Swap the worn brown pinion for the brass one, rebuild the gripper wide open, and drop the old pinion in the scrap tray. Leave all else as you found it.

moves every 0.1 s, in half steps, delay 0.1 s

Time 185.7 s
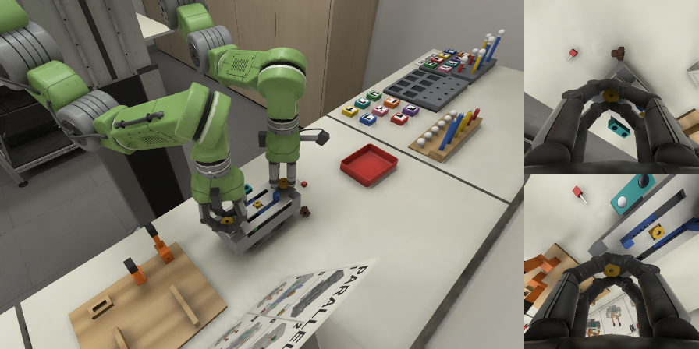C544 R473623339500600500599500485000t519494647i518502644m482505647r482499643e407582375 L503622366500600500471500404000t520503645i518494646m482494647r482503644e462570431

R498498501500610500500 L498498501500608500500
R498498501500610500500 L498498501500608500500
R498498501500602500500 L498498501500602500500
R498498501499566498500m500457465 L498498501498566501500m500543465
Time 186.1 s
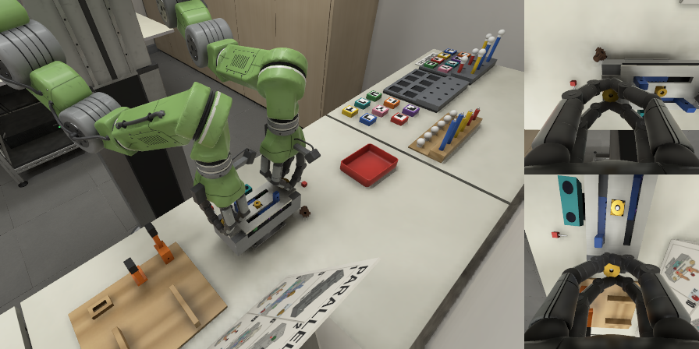C544 R473623339500600500561500421000t519494647i518502644m482507647r482499643e408583374 L503623366500600500413500450000t520503645i518494646m482494647r482503644e462566431

R498498501499526498500 L498498501498528501500
Rt499531479i500465474m500459468r500532476 Lt499475483i500539470m500540468r500465474
R498498501500500500500t499526484i500472481m500466476r500525483 Lt499478486i500536475m500537473r500468478
R498496501500498500500t499525485i500473483m500467478r500524485 L498496501500496500500t499481488i500532479m500533477r500472482
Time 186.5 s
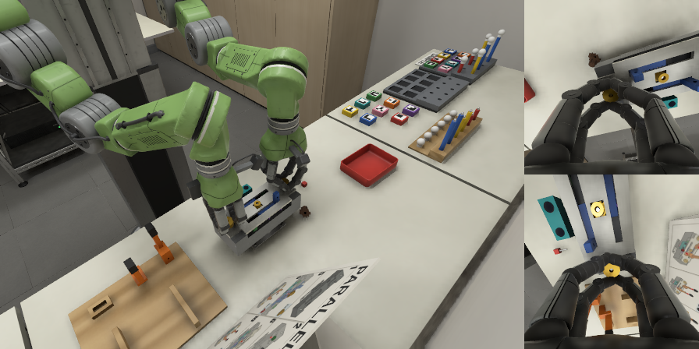C544 R473623339500600500552499414000t519495647i518501644m482507647r482499643e407583374 L503623366500600500408499461000t520503645i518494646m482494647r482503644e462566432

R498488501500484500500t499517490i500482489m500475484r500516490 L498488501500484500500t499487493i500524486m500525485r500480489
R498480501500466500500t499503496i500499498m500492494r500500499 L498480501500466500500t499500499i500506496m500507495r500497498
R498482501500434500500t499493499i500511502m500505498r500488503 L498482501500434500500t499509501i500494500m500494499r500510502
R496492502500406500500t500493500i500512503m500506500r500488504 L498492501502406499500t499509501i500492500m500493499r500511502
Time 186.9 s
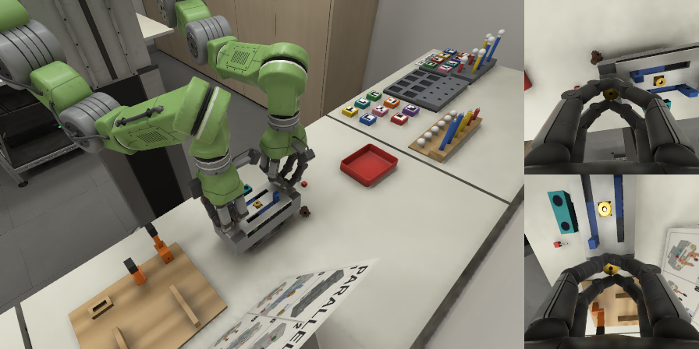C544 R473620339500600500571499430000t518491646i518504643m482508646r482495644e408582374 L503620366500600499420499440000t519507645i518493646m482492646r482505645e462566432

R498498501500392500500m500506501r500491503 L498500501502392499500i500493501
R498500501500388500500 L498498501500390500500
R498500501500388500500t500499500 L498498501500390500500
R498500501498388501500 L499498503500390500500
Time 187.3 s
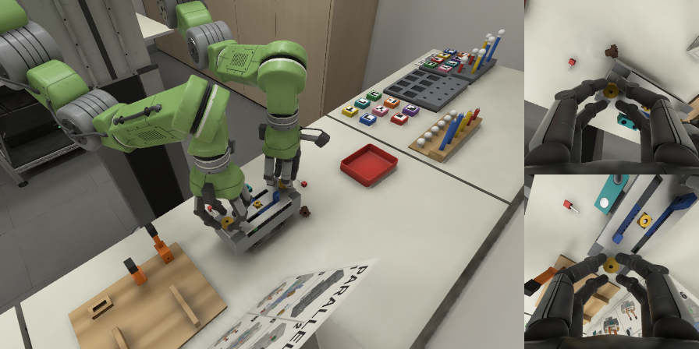C544 R473620339500600500600500500011t519486647i518513646m482514647r482487646e407580374 L503620366500600500485500401011t518514646i518487647m482486646r482514646e462569431

R499498503498388501500 L499498503500390500500
R499498503500388500500 L498498501500388500500
R498498501500388500500 L498500501500388500500
R498498501500388500500 L498500501500390500500
